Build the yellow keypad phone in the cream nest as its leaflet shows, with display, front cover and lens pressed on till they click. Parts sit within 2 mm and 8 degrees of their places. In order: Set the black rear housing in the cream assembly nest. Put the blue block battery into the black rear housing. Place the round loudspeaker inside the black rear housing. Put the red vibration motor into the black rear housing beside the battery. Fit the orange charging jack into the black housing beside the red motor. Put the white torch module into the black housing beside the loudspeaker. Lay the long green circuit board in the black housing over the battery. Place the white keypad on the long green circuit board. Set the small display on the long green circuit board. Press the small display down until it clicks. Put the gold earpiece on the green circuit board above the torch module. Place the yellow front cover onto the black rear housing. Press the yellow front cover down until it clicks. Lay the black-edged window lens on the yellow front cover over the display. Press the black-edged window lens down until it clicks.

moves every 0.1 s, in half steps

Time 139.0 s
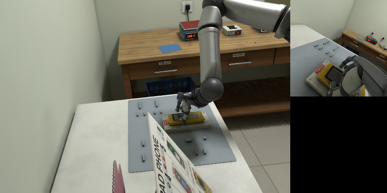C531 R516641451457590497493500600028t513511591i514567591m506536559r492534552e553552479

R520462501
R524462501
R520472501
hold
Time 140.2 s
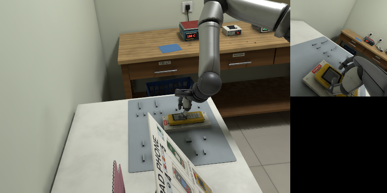C531 R518639452466594498494500600017t514520591i514561591m506537561r492534555e555550480

R490520497502502478500t501504500i501495500
R492518497502502484500t501502500r500500501
R497518497t500503500i500498500
R499516498t500499500
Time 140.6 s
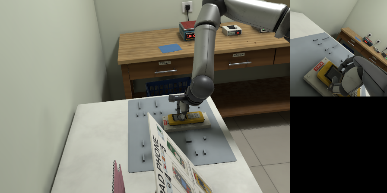C531 R517642451475597499495500600011t514523590i515556591m506537563r492534556e553551478

R501516497t500501499i500497499m500500499r500500499
R502516499t500501500i500499500m499500500r499500500
R502520499i500498500
Rt500503500i501496500m500500498r500500498
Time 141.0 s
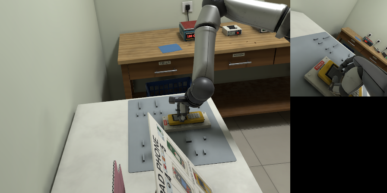C531 R517644451474597499495500600010t515523589i515555590m505536562r491534555e552552477

Rt500503499i501495499m500500497
hold
R500516500t499503500m500500497r500500498
Rr500500498
Ri500499501m500500497r500500498
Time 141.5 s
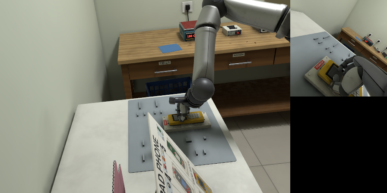C531 R517644451474597499495500600005t516526587i516551589m505537558r492534552e552552477

R500506500t499499502i499501502
R500490500t498492506i498508505m500500501r500500501
R506470500501500502500t498485509i498517508m500500504r500500503
R523446498499500509500t497478509i497522508m500500505r500500504
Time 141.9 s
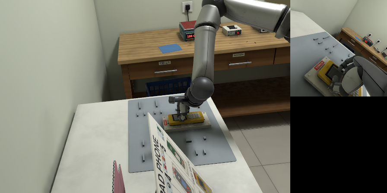C531 R517643451475597499495500600008t515524590i515553591m505536557r492534552e553551477

R540428493499500515500t498480505i499521505m500500504
R552418491499500520500t499488502i499511502e537468539
R555416492499500520500t500495500
R555418492499502520500t500499500
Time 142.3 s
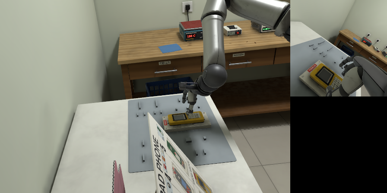C531 R522632450467594498495500600041t513503597i513576598m505536562r492534555e558546483

R549428494500502517500i500499500
R534452493501500513500
R518474495500500506500
hold
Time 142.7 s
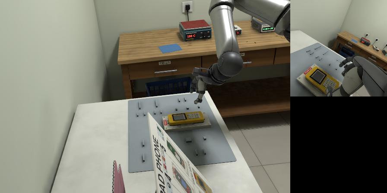C531 R529621449458591498495500600041t513503597i513576598m505536562r492534555e563543486

hold
hold
hold
hold
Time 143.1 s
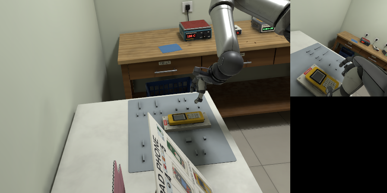C531 R529621449458591498496500600041t513503597i513575598m505536562r492534555e563542486

R501500497
hold
hold
R499500498
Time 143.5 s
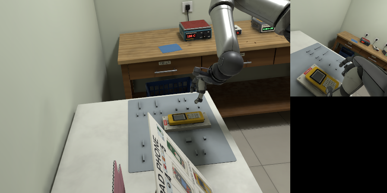C531 R529621449458591498496500600041t513503597i513575598m505536562r492534555e563542486

hold
hold
hold
hold
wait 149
done
